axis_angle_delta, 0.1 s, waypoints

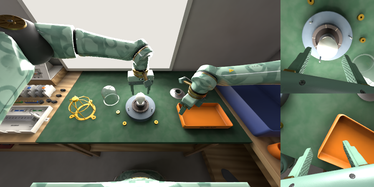R 429 -240 102, 1 -1 -100, 65 -76 2, 68. L 496 -2 159, 0 0 -100, -9 100 0, 69. Base. Head 0 49. Camera 162 0 527, 66 0 -75, 0 -100 0

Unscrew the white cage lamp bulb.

right position: 0.0 0.0 0.0; rotation: 0.69 -0.45 0.56 0.6
left position: -0.1 0.1 -1.3; rotation: -0.27 0.08 0.96 0.1
base: 0.0 0.0 0.0
head: -0.2 0.0
